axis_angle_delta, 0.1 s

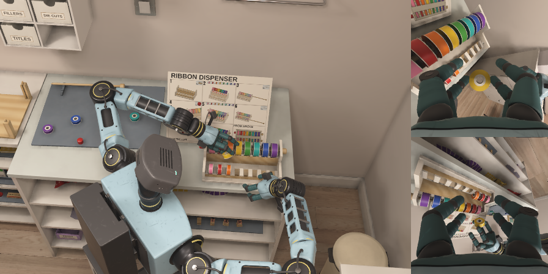R 442 -46 160, 0 67 -74, -100 0 0, 50, tips 19 -33 131, 19 33 131, -19 35 131, -19 -35 131. L 454 132 184, 60 -50 -63, 9 -73 67, 54, tips 19 35 131, 19 -35 131, -19 -26 133, -19 28 132. Base. Camera -261 -671 1544, 38 51 -77, 81 -58 2

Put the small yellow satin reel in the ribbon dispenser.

right position: 0.0 0.0 0.0; gripper: 5.0; thumb: 0.0 0.0 0.0; middle: 0.0 0.0 0.0; ring: 0.0 0.0 0.0
left position: 0.0 -7.8 -0.3; rotation: -0.67 -0.29 -0.68 5.8; gripper: 5.4; thumb: 0.0 0.1 0.0; index: 0.0 0.0 0.0; middle: 0.0 0.5 -0.1; ring: 0.0 -0.5 -0.1
base: 0.0 0.0 0.0
